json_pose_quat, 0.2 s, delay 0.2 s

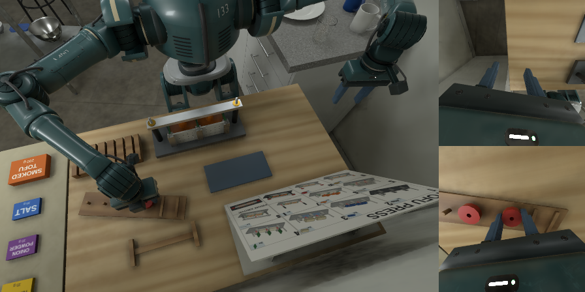R 497 -285 25, 0 -1 -100, -5 100 -1, 38. L 409 351 182, 1 1 -100, -26 -97 -1, 54. Base. Camera 692 -110 669, -44 12 -89, 28 96 -1
{"right": {"position": [0.497, -0.285, 0.025], "rotation": [0.000, -0.025, 1.000, -0.003], "gripper": 0.038}, "left": {"position": [0.409, 0.351, 0.182], "rotation": [0.007, -0.991, 0.131, -0.002], "gripper": 0.054}, "base": [0.000, 0.000, 0.000]}

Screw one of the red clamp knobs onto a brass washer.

{"right": {"position": [0.490, -0.273, 0.066], "rotation": [0.001, -0.025, 1.000, -0.003], "gripper": 0.028}}
